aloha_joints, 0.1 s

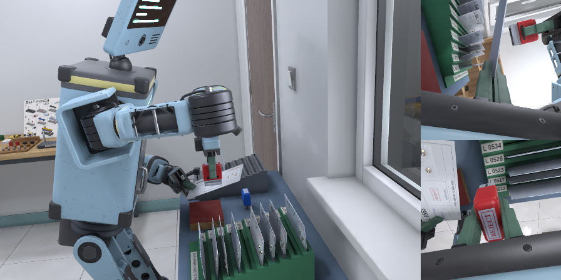R joints 116 38 -100 135 94 -80 -87, 303 -124 247, -1 2 -100, 5 -100 -2, 26. L joints -10 35 -34 123 -46 24 -59, 237 36 135, 42 -90 10, -43 -10 90, 0. Torso joints 489. Base. Camera 260 -1280 681, 4 96 -27, 99 -6 -8
[-0.179, 0.619, -0.594, 2.147, -0.799, 0.426, -1.023, 0.00, 2.016, 0.664, -1.753, 2.352, 1.640, -1.396, -1.526, 0.24, 0.489, 0.000, 0.000, 0.000]

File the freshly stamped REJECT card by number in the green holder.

[0.021, 0.663, -0.687, 2.133, -0.871, 0.417, -0.953, 0.00, 2.084, 0.792, -1.705, 2.371, 1.743, -1.465, -1.618, 0.00, 0.489, 0.000, 0.000, 0.000]
